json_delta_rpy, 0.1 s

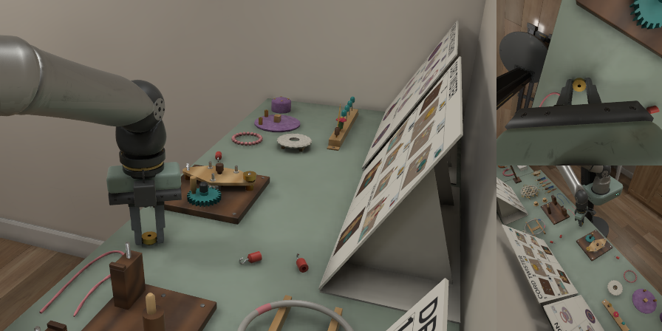R 264 -361 795, 0 0 -100, 50 -86 0, 24. Camera -370 -765 1260, 85 31 -42, 34 -94 0

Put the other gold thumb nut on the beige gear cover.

{"arm": {"position": {"x": 2.5, "y": 0.5, "z": 6.0}, "rotation": {"roll": 0.0, "pitch": 0.0, "yaw": 0.8}, "grip": 0.14}}
